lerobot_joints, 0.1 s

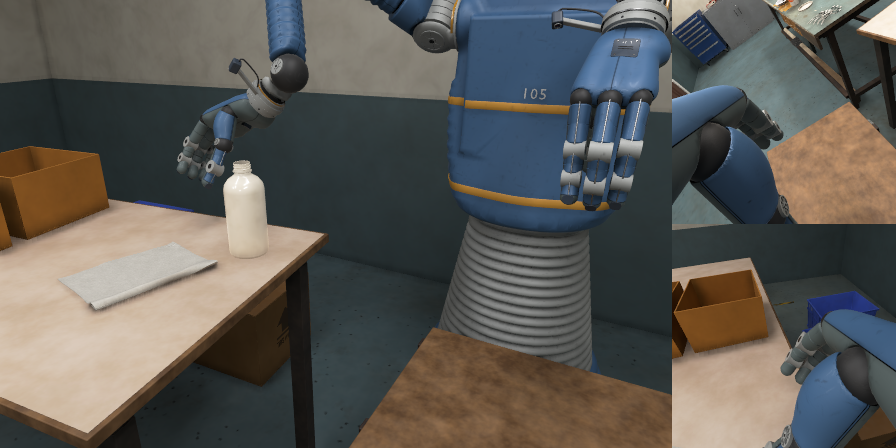R joints 137 42 8 115 65 71 12, 622 -647 901, 53 -21 -82, -40 -92 -2, 110, tips 26 7 198, 37 143 200, 7 143 200, -22 144 194. L joints 142 29 39 129 70 49 -78, 584 156 988, 0 0 -100, -100 0 0, 154, tips 26 17 196, 37 -167 198, 7 -168 200, -22 -169 194. Torso joints 220. Camera 1422 198 1209, -80 -47 -37, -50 86 -2
{"right_j1.pos": 137.0, "right_j2.pos": 42.3, "right_j3.pos": 8.4, "right_j4.pos": 115.3, "right_j5.pos": 65.2, "right_j6.pos": 70.7, "right_j7.pos": 12.4, "right_grip.pos": 72, "right_thumb_x.pos": 26.1, "right_thumb_y.pos": 6.9, "right_thumb_z.pos": 198.4, "right_index_x.pos": 36.9, "right_index_y.pos": 142.6, "right_index_z.pos": 200.0, "right_middle_x.pos": 6.6, "right_middle_y.pos": 142.9, "right_middle_z.pos": 199.8, "right_ring_x.pos": -21.9, "right_ring_y.pos": 143.6, "right_ring_z.pos": 193.8, "left_j1.pos": 141.8, "left_j2.pos": 29.1, "left_j3.pos": 39.2, "left_j4.pos": 129.4, "left_j5.pos": 70.1, "left_j6.pos": 48.6, "left_j7.pos": -78.0, "left_grip.pos": 100, "left_thumb_x.pos": 26.5, "left_thumb_y.pos": 17.3, "left_thumb_z.pos": 196.4, "left_index_x.pos": 37.1, "left_index_y.pos": -167.1, "left_index_z.pos": 198.5, "left_middle_x.pos": 7.1, "left_middle_y.pos": -167.7, "left_middle_z.pos": 199.6, "left_ring_x.pos": -22.1, "left_ring_y.pos": -168.6, "left_ring_z.pos": 193.7, "t1.pos": 219.8}

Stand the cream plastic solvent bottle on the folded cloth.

{"right_j1.pos": 142.7, "right_j2.pos": 48.3, "right_j3.pos": 0.4, "right_j4.pos": 127.5, "right_j5.pos": 45.1, "right_j6.pos": 71.3, "right_j7.pos": 23.8, "right_grip.pos": 72, "right_thumb_x.pos": 26.2, "right_thumb_y.pos": 7.0, "right_thumb_z.pos": 198.4, "right_index_x.pos": 36.8, "right_index_y.pos": 142.8, "right_index_z.pos": 200.0, "right_middle_x.pos": 6.6, "right_middle_y.pos": 143.1, "right_middle_z.pos": 199.8, "right_ring_x.pos": -21.9, "right_ring_y.pos": 143.8, "right_ring_z.pos": 193.8, "left_j1.pos": 141.7, "left_j2.pos": 29.0, "left_j3.pos": 39.2, "left_j4.pos": 129.4, "left_j5.pos": 70.0, "left_j6.pos": 48.8, "left_j7.pos": -77.8, "left_grip.pos": 100, "left_thumb_x.pos": 26.4, "left_thumb_y.pos": 17.3, "left_thumb_z.pos": 196.4, "left_index_x.pos": 37.1, "left_index_y.pos": -167.1, "left_index_z.pos": 198.5, "left_middle_x.pos": 7.1, "left_middle_y.pos": -167.7, "left_middle_z.pos": 199.6, "left_ring_x.pos": -22.1, "left_ring_y.pos": -168.6, "left_ring_z.pos": 193.7, "t1.pos": 219.7}
